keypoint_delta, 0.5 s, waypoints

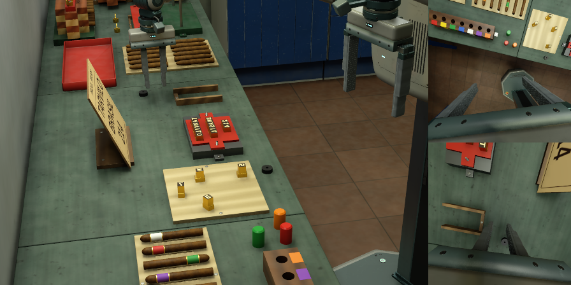R -198 849 1946, 1 100 -1, -98 0 -22, 38. L 293 595 1266, 0 100 0, -51 0 86, 128. Base. Camera 921, -1 48 88, 100 3 0

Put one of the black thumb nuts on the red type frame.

R453523566498500504499499502 L500500500500500500500500500 B500500500
